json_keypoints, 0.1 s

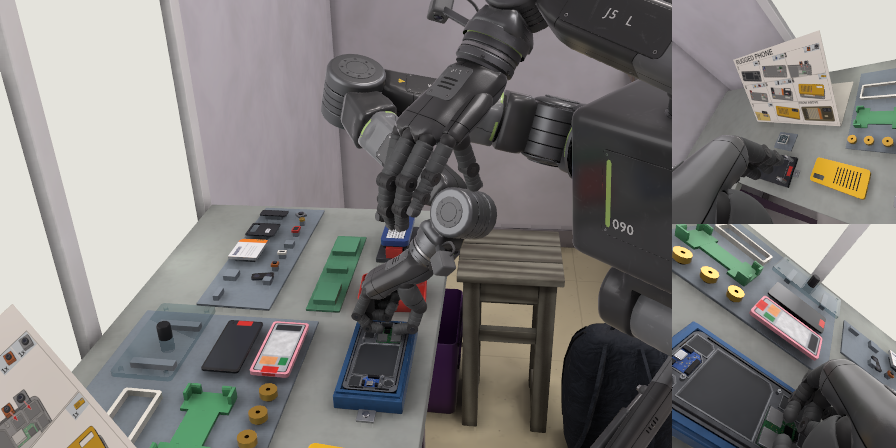R 402 -197 27, 4 3 -100, 70 -71 1, 3, tips 18 34 105, 18 61 106, 6 43 74, -10 40 66, -21 39 60. L 476 -5 343, 0 0 -100, -100 0 0, 96, tips 15 12 123, 21 -106 124, 4 -106 125, -13 -107 122, -28 -104 102. Base. Camera 915 527 660, -46 -77 -45, -84 54 -7
{"right": {"points": [397.6, -200.5, 146.8, 394.3, -188.5, 26.9, 410.7, -205.1, 27.0], "thumb": [17.6, 33.9, 105.1], "index": [18.1, 61.2, 106.3], "middle": [6.3, 43.2, 74.3], "ring": [-9.8, 39.9, 66.4], "little": [-21.2, 39.5, 59.6]}, "left": {"points": [476.5, -4.9, 463.4, 418.5, -4.8, 343.4, 534.5, -4.8, 343.4], "thumb": [15.1, 12.0, 123.1], "index": [21.1, -105.7, 124.2], "middle": [4.0, -106.2, 125.3], "ring": [-12.5, -106.9, 121.5], "little": [-28.1, -104.4, 102.2]}, "base": [0.0, 0.0, 0.000]}

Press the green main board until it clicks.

{"right": {"points": [396.9, -199.9, 127.5, 391.8, -187.5, 7.7, 409.2, -205.0, 7.7], "thumb": [17.4, 32.4, 107.0], "index": [17.6, 60.6, 108.1], "middle": [6.3, 43.2, 74.4], "ring": [-9.8, 39.9, 66.5], "little": [-21.0, 39.5, 58.7]}, "left": {"points": [476.0, -4.6, 463.4, 417.9, -4.5, 343.5, 533.9, -4.4, 343.4]}, "base": [0.1, 0.1, 0.000]}
